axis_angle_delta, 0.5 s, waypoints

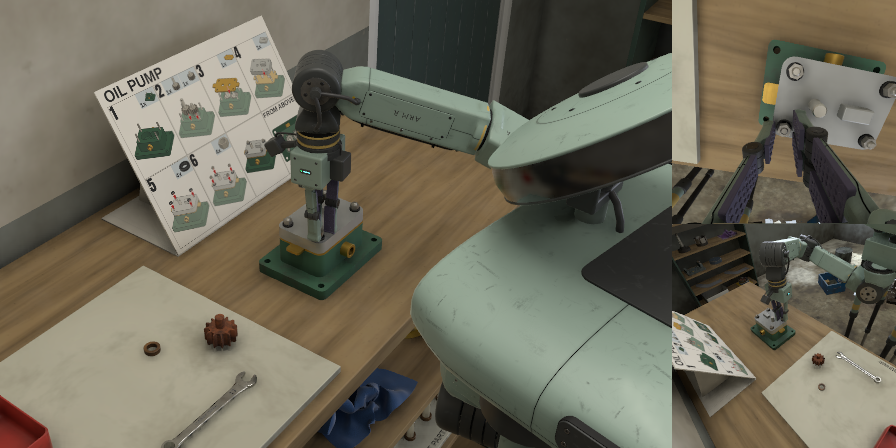R 643 -87 111, 0 0 -100, 40 -92 0, 19. Base. Camera -154 598 848, 61 -55 -57, -67 -75 1

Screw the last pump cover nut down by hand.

position: 0.0 -0.1 0.0; rotation: 0.00 0.00 1.00 64.3
base: 0.0 0.0 0.0
